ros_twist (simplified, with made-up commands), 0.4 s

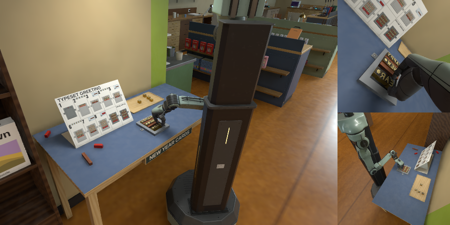R 98 350 41, 16 -14 -98, 77 63 3, 13, tips 18 34 148, 21 78 150, 8 54 76, -14 52 67. Base. Camera -1082 460 835, 85 -12 -51, -11 -99 4

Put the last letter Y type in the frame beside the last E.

twist: {linear: {x: 0.079, y: 0.017, z: 0.048}, angular: {x: 0.00, y: 0.00, z: 0.00}}
gripper: {position: 0.017}
thumb: {thumb_x: 0.002, thumb_y: 0.003, thumb_z: 0.003}
index: {index_x: -0.002, index_y: 0.001, index_z: 0.001}
middle: {middle_x: 0.000, middle_y: -0.004, middle_z: 0.022}
ring: {ring_x: 0.000, ring_y: -0.005, ring_z: 0.015}
cmd_vel: {linear: {x: 0.000, y: 0.000}, angular: {z: 0.000}}
